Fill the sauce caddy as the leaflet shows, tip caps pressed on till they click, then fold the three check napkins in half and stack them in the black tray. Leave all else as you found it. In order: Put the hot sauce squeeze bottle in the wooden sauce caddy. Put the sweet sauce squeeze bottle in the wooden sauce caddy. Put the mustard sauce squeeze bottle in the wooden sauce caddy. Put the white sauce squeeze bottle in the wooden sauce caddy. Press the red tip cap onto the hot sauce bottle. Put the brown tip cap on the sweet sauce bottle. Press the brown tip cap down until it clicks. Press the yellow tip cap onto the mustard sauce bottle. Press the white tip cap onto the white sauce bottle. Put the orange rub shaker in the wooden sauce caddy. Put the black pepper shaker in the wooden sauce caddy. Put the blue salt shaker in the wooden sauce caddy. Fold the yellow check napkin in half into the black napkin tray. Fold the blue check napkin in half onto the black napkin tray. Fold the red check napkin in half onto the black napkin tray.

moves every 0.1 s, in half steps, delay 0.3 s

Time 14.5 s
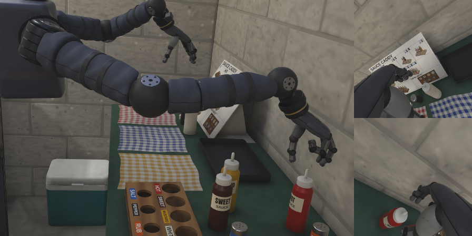C520 R596601480500600500600500501059t515511624i524584625m506586625r490540565l479539559e494562460 L514572630500600500406500467096t515512623i521394624m504394625r487393622l472396602e436556673

R500534500
R500524500
hold
R499502502
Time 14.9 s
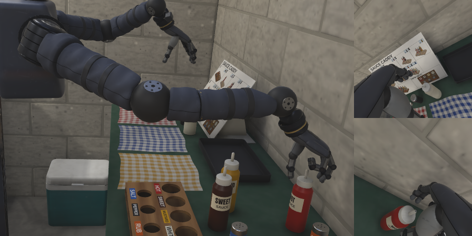C520 R597613479500600500600500501063t515508624i524586625m506586625r490540566l479539560e495565462 L514572630500600500406500467096t515512623i521394624m504394625r487393622l472396602e436556672

hold
R498500499
Rt500504500i500496500m500496500
R500500500t500505500i500495500m500495500
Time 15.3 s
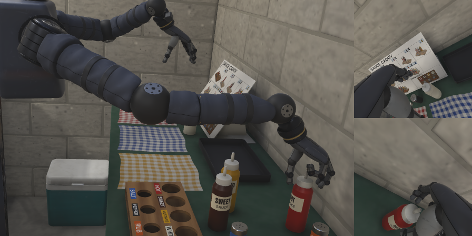C520 R598616480500600500600500500064t515507624i524586625m506586625r490540566l479539560e495567463 L514572630500600500406500467096t515512623i521394624m504394625r487393622l472396602e436556672

Ri500495500m500495500
Rt500504500i500495500m500495500
Rt500504500i500495500m500495500
Rt500504500i500495500m500495500
Rt500504500i500495500m500495500
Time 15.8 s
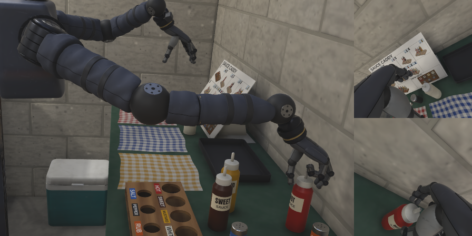C520 R597616479500600500600500500055t515511624i524582625m506582625r490540566l479539560e495567463 L514572629500600500406500467096t515512623i521394624m504394625r487393622l472396602e436556673

Rt500504500i500495500m500495500
Rt500504500i500495500m500495500
Rt500504500i500495500m500495500
Rt500504500i500495500m500495500
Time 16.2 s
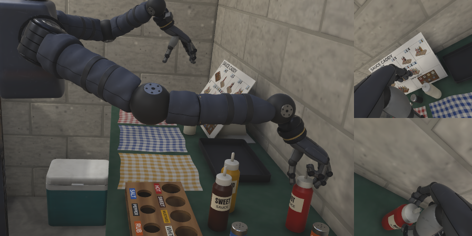C520 R597616479500600500600500500044t515516624i524575625m506575625r490540566l479539560e495567463 L514572629500600500406500467096t515512623i521394624m504394625r487393622l472396602e436556673

Rt500505500i500497500m500498500
Rt500511498i499495499m500495498r500500499l500500499
Rt502523494i499490497m500490496r500500497l500500497
Rt503531490i498485495m500485494l501500497
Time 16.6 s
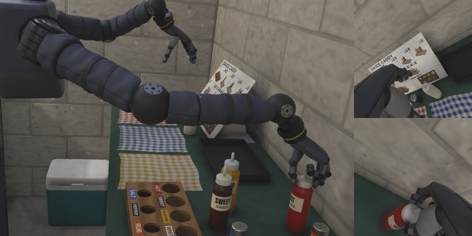C520 R598616479500600500600500500035t515520625i524570626m506570626r490540566l479539560e495567463 L514572630500600500406500467096t515512623i521394624m504394625r487393622l472396602e436556673

Ri498485495r500500497
Rt503531490i498483495m499484494r500500497l501501498
Rr500500497l500500498
Rr500500497l500500498
R500498500r500500497l500500498
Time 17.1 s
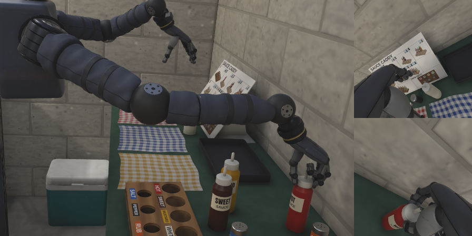C520 R597616479500600500600500500031t515523624i524569625m506569625r490540563l479539557e495567463 L514572629500600500406500467096t515512623i521394624m504394625r487393622l472396602e436556673

R500490500
R500478500r500501498l500501498
R500466500
R497456500
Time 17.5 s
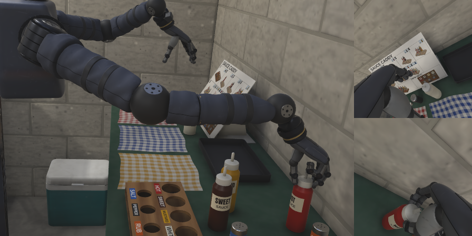C520 R598616479500600500600500500031t515523624i524568625m505568625r491540559l479540554e495567463 L514572630500600500406500467096t515512623i521394624m504394625r487393622l472396602e436556673

R496446502r499501499l500501499
R496442502
R493442509
R484448520r500501499
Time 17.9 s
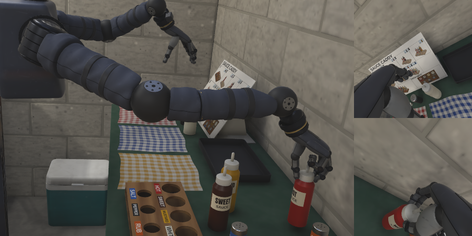C520 R598610479500600500600500501031t515523624i524568625m505568625r491541558l479541552e495564462 L514573629500600500406500467096t515512623i521394624m504394625r487393622l472396602e436556673

R469460536
R455474551
R446488562499498502500
R444494568
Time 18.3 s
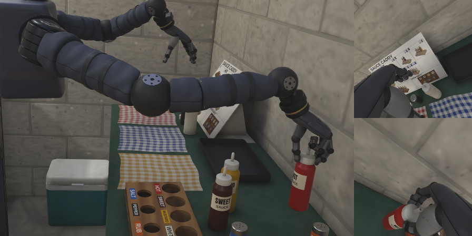C520 R596599482500600500600500500031t515522624i524568625m505568625r490541557l478542551e495561460 L514573629500600500406500467096t515512623i521394624m504394625r487393622l472396602e436556673

R441496571500498500500
R441498571502498501500e491514493
R440498570502498501500
R440496570
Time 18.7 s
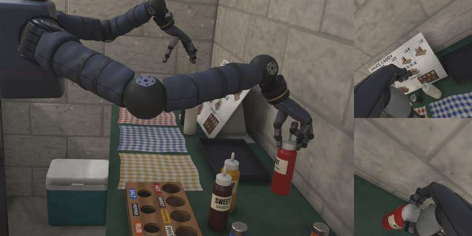C520 R585596494500600499600500501031t515522624i524568625m505568625r490542556l478542551e491561455 L514572629500600500406500467096t515512623i521394624m504394625r487393622l472396602e436556673

R441496565500498500500
R440496560
R434498545
R429498525502498501500
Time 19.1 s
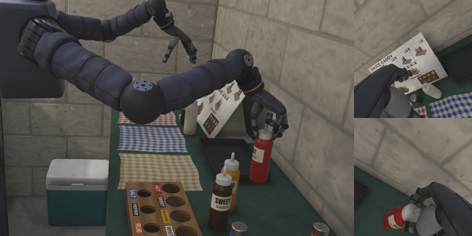C520 R573595509500600500600500502031t515522624i524568625m505568625r490542556l478542551e490563454 L514572629500600500406500467096t515512623i521394624m504394625r487393622l472396602e436556672

R423496501
R420496482499498502500
R417498473499498502500
R415498469
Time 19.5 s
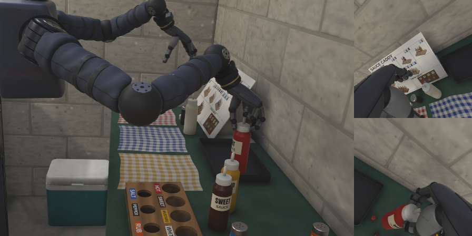C520 R559595519501600500600499503031t515522624i524568625m505568625r490542556l478542551e488564452 L514573630500600500406500467096t515512623i521394624m504394625r487393622l472396602e436556673

R414496467
R415498466
R416498467
R420498470502498501500
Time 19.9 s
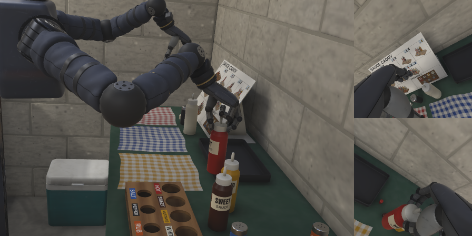C520 R541595514501600500600499504031t515522624i524568625m505568625r490542556l478542551e480561441 L514572629500600500406500467096t515512623i521394624m504394625r487393622l472396602e436556673

R427498473
R436500475
R452508483
R469516488499500502500
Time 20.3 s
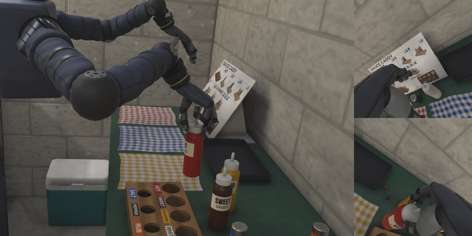C520 R523595507501600500600499505031t515522624i524568625m505568625r490542556l478542551e467554431 L514572629500600500406500467096t515512623i521394624m504394625r487393622l472396602e436556672

R485524493
R497526498
R500522500
R500514500
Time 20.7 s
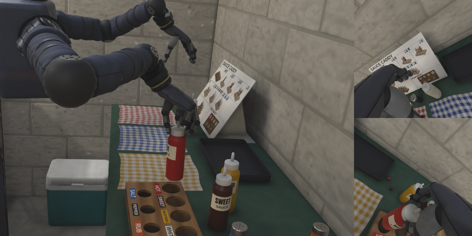C520 R513597503500600500600500505031t515522624i524568625m505568625r490542556l478542551e458547425 L513572629500600500406500467096t515512623i521394624m504394625r487393622l472396602e436556672

hold
R499500502
hold
hold
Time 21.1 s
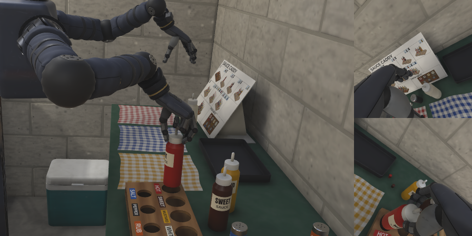C520 R512602502500600500600500505031t515522624i524568625m505568625r490542556l478542551e458547425 L514573629500600500406500467096t515512623i521394624m504394625r487393622l472396602e436556672

R500504500
R500510500
R497514500
R497516500
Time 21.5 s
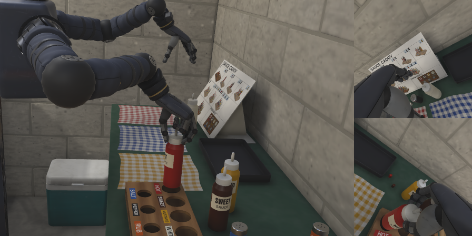C520 R512602503500600500600500505031t515522624i524568625m505568625r490542556l478542551e458548425 L514572629500600500406500467096t515512623i521394624m504394625r487393622l472396602e436556672

R500518500
R500520500
R499520502
R497518500
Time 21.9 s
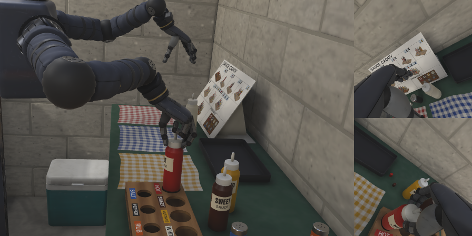C520 R512606503500600500600500505031t515522624i524568625m505568625r490542556l478542551e458548425 L514572629500600500406500467096t515512623i521394624m504394625r487393622l472396602e436556672

R498514499
R500512500
R500510500
R500506500
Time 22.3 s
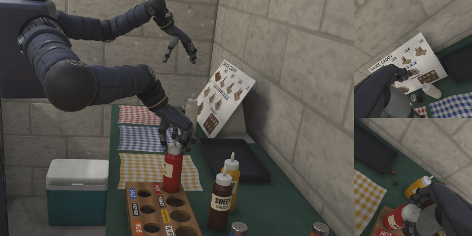C520 R512610503500600500600500505031t515522624i524568625m505568625r490542556l478542551e459550426 L514572629500600500406500467096t515512623i521394624m504394625r487393622l472396602e436556672

hold
hold
R498504499
R500506500
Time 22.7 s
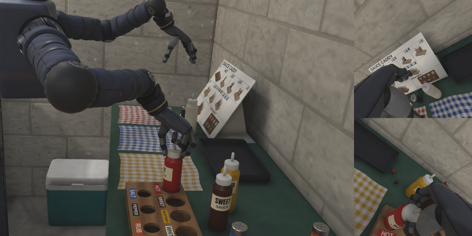C520 R512613503500600500600500505031t515522624i524568625m505568625r490542556l478542551e459550426 L514572629500600500406500467096t515512623i521394624m504394625r487393622l472396602e436556672

R498506499
hold
hold
R498502499t502531489i497483495m501486495r500501499
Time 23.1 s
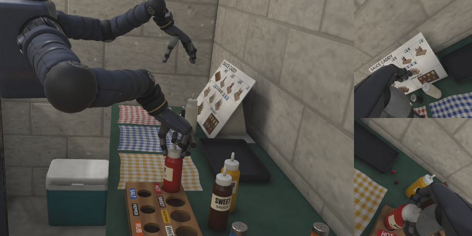C520 R512613503500600500600500505030t515523624i524568625m505568625r490542556l478542551e459550426 L513572630500600500406500467096t515512623i521394624m504394625r487393622l472396602e436556672

Rt501524493i498487497m500489497
R500502500t500508498i499496499m500496499r499500500
Rt500499500i500501500m499500500r500499500
Rt500498500i500502500m499502500
Rt500498500i500503500m500503500
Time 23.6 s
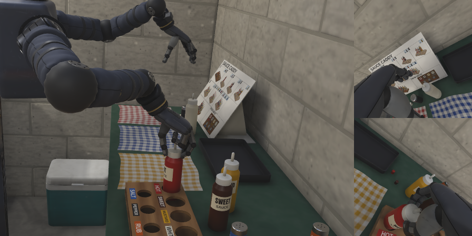C520 R512613503500600500600500505031t515523624i524569625m506569625r490543556l478542551e459550426 L514573630500600500406500467096t515512623i521394624m504394625r487393622l472396602e436556673

Rt500497500i500504500m500504500
Rt500491500i500510500m500510500r500498503l500499501
Rt500493500i500509500m501508500r500499506l501498505
Rt500496500i500505500r500499505l500499504
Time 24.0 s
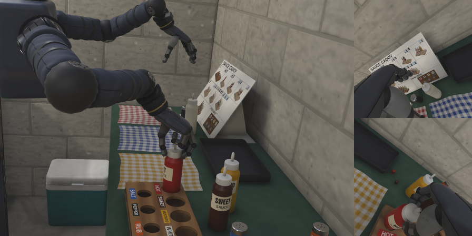C520 R512613503500600500600500505037t515519624i524572625m505572626r490542556l478542551e459550426 L514572630500600500406500467096t515512623i521394624m504394625r487393622l472396602e436556672

R500498500l500499503
Rt500501500r500501504l500500502
hold
Rl501500502
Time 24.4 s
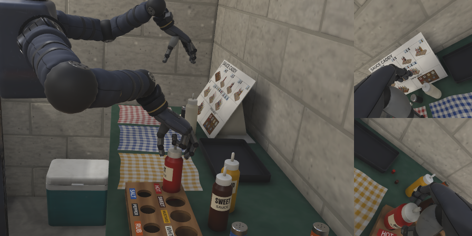C520 R512613503500600500600500505053t515512624i524581625m506580626r490540561l478540555e459550426 L514572630500600500406500467096t515512623i521394624m504394625r487393622l472396602e436556672

Rr500500502l500500502
Rr500499501l500500502
R500498500t500498500i500502500m500502500
R500490500
R500478500
R499464502
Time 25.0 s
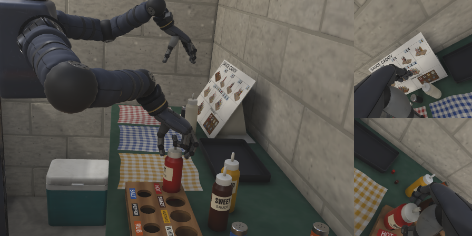C520 R512613503500600500600500505052t515513624i524580625m506580626r490541566l478540559e459550426 L514572630500600500406500467096t515512623i521394624m504394625r487393622l472396602e436556672

R498456499
R502448497
R509448492500498500500t500497500i500503500m500503500
R522458479500494500500
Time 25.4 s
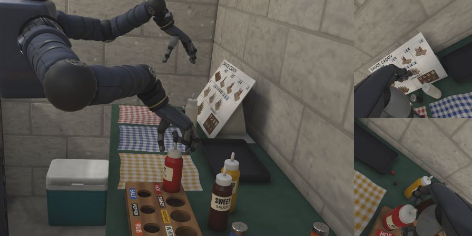C520 R512609503500600500600500505055t515512624i524582625m506582626r490540566l478540559e459549426 L514572629500600500406500467096t515512623i521394624m504394625r487393622l472396602e436556672

R536472467500490500500
R547484456500486500500
R554494451500486500500
R556500448500486500500
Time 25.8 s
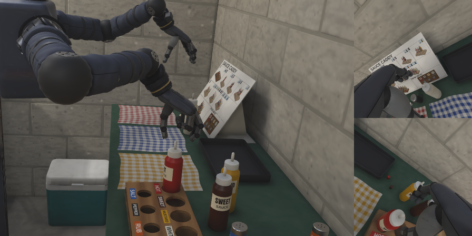C520 R514598500500600500600500507060t515510624i524584625m506584626r490540566l478540559e456545424 L514572630500600500406500467096t515512623i521394624m504394625r487393622l472396602e436556672

R559502447500486500500
R559500447500486500500
R558500449501484498500
R553504452501484498500
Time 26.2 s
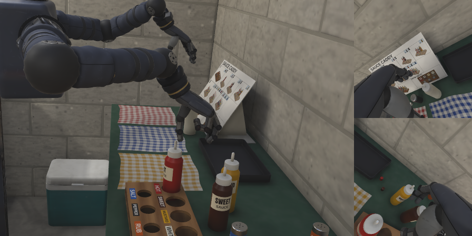C520 R525596490500600500598500517061t515509624i524585625m506585626r490540566l478540559e451541423 L513572629500600500406500467096t515512623i521394624m504394625r487393622l472396602e436556672

R547512456498486499500
R536528467498490499500
R522544479
R510556490
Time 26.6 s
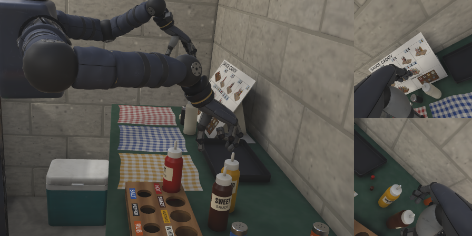C520 R538597480500600501596500528061t515509624i524585625m506585626r490540566l478540559e451541423 L514572630500600500406500467096t515512623i521394624m504394625r487393622l472396602e436556673

R502556497
R500552500
R499542502
R499530502
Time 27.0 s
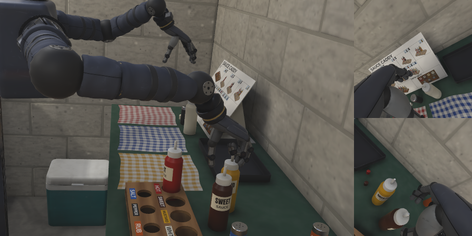C520 R544605474500600500595500533061t515509624i524585625m506585626r490540566l478540559e454543424 L514572629500600500406500467096t515512623i521394624m504394625r487393622l472396602e436556673

R500518500
R500508500
hold
R498500499
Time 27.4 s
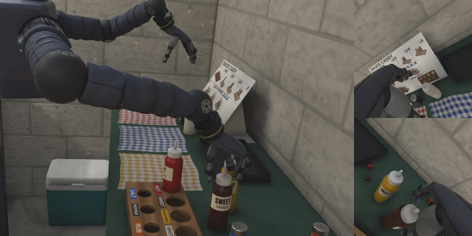C520 R543615474500600500595500533061t515509624i524585625m506585626r490540566l478540559e455546424 L514572629500600500406500467096t515512623i521394624m504394625r487393622l472396602e436556672

hold
Rt500505500i500496500m500496500
Ri500495500m500495500
Rt500505500i500495500m500495500
Rt500504500i500495500m500495500
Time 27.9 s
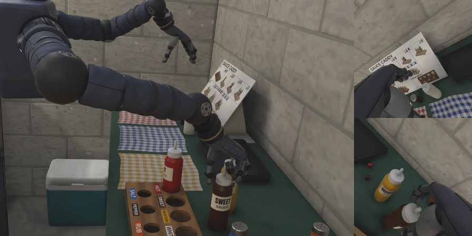C520 R543616474500600500595500532061t515509624i524585625m506585626r490540566l478540559e456546424 L514572629500600500406500467096t515512623i521394624m504394625r487393622l472396602e436556672

Rt500504500i500495500m500495500
Rt500504500i500495500m500494500
Rt500504500i500495500m500494500
Rt500504500i500495500m500494500
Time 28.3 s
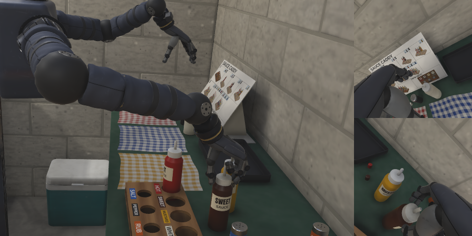C520 R543616474500600500595500533048t515515624i524578625m506578626r490540566l478540559e456546424 L514572629500600500406500467096t515512623i521394624m504394625r487393622l472396602e436556672

Rt500504500i500495500m500494500
Rt500504500i500495500m500499500
Rt500499500i500494500
Rt501507499i499497499m500495498
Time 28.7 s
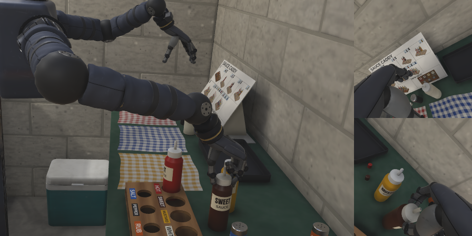C520 R543616474500600500595500532037t515520624i524572625m506571626r490540566l478540559e456546424 L514572629500600500406500467096t515512623i521394624m504394625r487393622l472396602e436556672

Rt502519495i498492497m500489496r500500498l501500498
Rt502525494i498491497m499488496r500500497
Rt502523494i499490498l501500497
Rt502523494i499489497r500500497
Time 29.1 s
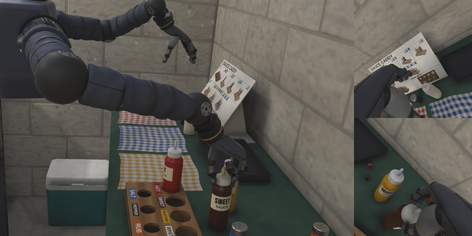C520 R543616474500600500595500532034t515520625i524569625m506569625r490540566l478540559e456546424 L514572630500600500406500467096t515512623i521394624m504394625r487393622l472396602e436556672

Ri499488497m500488496r500500497l500500498
Rt502523494r500500497l500500498
Rt502524493r500500497l500500498
R500498500t502525493i498488497m500487496l500501498
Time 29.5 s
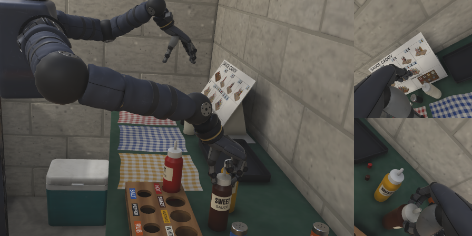C520 R543616474500600500595500532032t515522624i524569625m506569625r490540562l479540556e456546424 L514572630500600500406500467096t515512623i521394624m504394625r487393622l472396602e436556672

R500490500t502526493i498487497r500501497l500501498
R500480500500504500500t502526492m500487495l500501498
R500468500500506500500t502528491i498486496m500486494
R499460502500508500500t502531490i498485496m499485494r499501499l500501499
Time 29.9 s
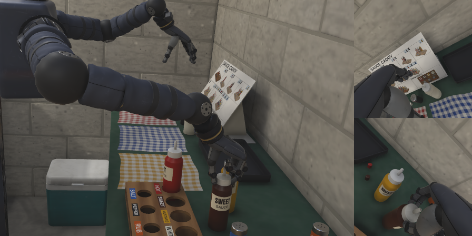C520 R543616474500600500595500532031t515522624i524569625m506569625r491540559l479540553e456546424 L514572629500600500406500467096t515512623i521394624m504394625r487393622l472396602e436556672

R499452502500508500500
R499448502500510500500r499502499
R495450503500514500500
R488456506500518500500
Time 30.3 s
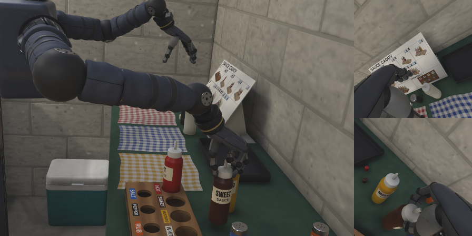C520 R543609474500600500596500528031t515522624i524568625m506568625r490541557l478542551e455545424 L514572629500600500406500467096t515512623i521394624m504394625r487393622l472396602e436556673

R478470508500520500500
R470484512500524500500
R466492514500526500500
R466496514500526500500
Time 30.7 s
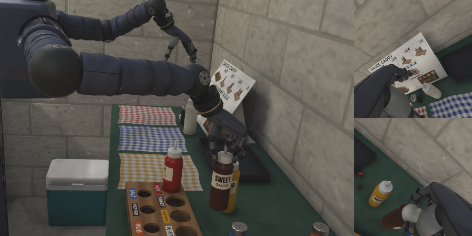C520 R542600475500600500599500517031t514522624i524568625m505568625r490543556l478542551e453542423 L514572629500600500406500467096t515512623i521394624m504394625r487393622l472396602e436556672

R464498513500526500500
R464498513500526500500
R465498516500526500500
R465498516500526500500
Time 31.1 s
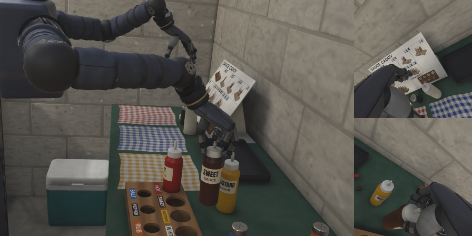C520 R535599478500600500600500498031t514522624i524568625m505568625r490543556l478542551e451541423 L514572629500600500406500467096t515512623i521394624m504394625r487393622l472396602e436556673

R465498516500526500500
R466498514499526502500
R464498513499526502500
R464498513500526500500
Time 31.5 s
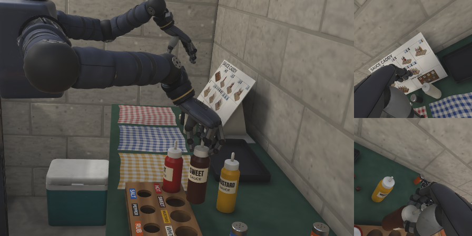C520 R527599481501600500598499479030t515523624i524566625m505569625r490543556l478542551e452541423 L514572629500600500406500467096t515512623i521394624m504394625r487393622l472396602e436556673

R467498512500524500500
R470498512500522500500
R477500510500518500500
R484504508499514502500
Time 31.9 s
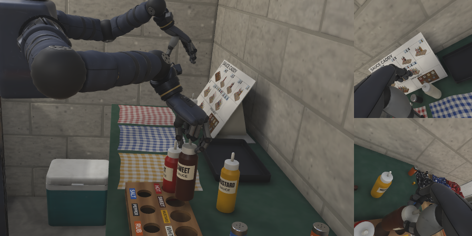C520 R520599483501600500592499460030t515523624i524566625m505569625r490543556l478542551e454543424 L514572629500600500406500467096t515512623i521394624m504394625r487393622l472396602e436556673

R491512505500508503500
R493518502
R497516500
R499510502
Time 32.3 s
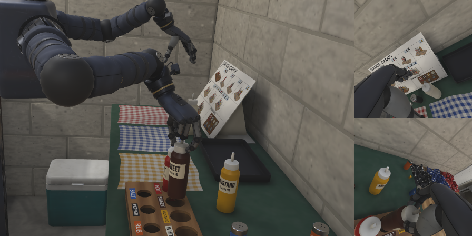C520 R516599485500600500586500449030t514523624i524566625m505569625r490543556l478542551e458547425 L514572629500600500406500467096t515512623i521394624m504394625r487393622l472396602e436556672

R500504500
hold
hold
hold
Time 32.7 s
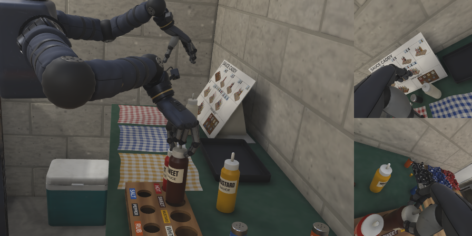C520 R515603485500600500586500449030t515523624i524566625m505569625r490543556l478542551e458548425 L514572629500600500406500467096t515512623i521394624m504394625r487393622l472396602e436556672

R502498501
R503498502
R503500502
R502504501
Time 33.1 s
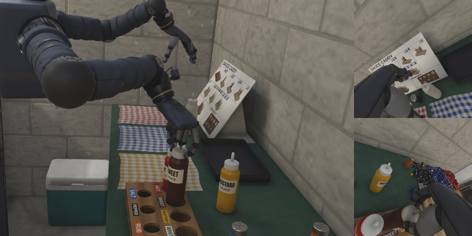C520 R515603485500600500586500449030t514523624i524566625m505569625r490543556l478542551e458548425 L514572629500600500406500467096t515512623i521394624m504394625r487393622l472396602e436556672

R500506500
R497506500
R497506500
R500506500m501484494
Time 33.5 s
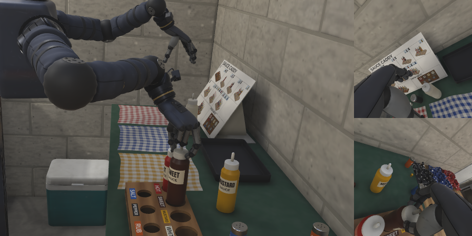C520 R516604486500600500586500449030t515523624i524566625m505569625r490543556l478542551e459549426 L514573630500600500406500467096t515512623i521394624m504394625r487393622l472396602e436556672

R500506500
R500506500
hold
hold
